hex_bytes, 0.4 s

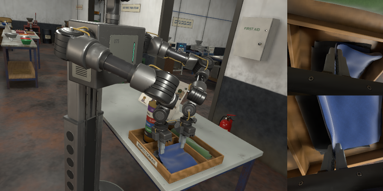R 160 596 870, 14 99 -3, 52 -10 -85, 5. L 275 597 939, -4 99 -14, 52 -10 -85, 4. Base. Camera 654, 4 34 94, 99 -12 0

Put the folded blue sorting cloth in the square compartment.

7F378684B86583F7F0F9980C76C8418667CC7CEFC3800800800
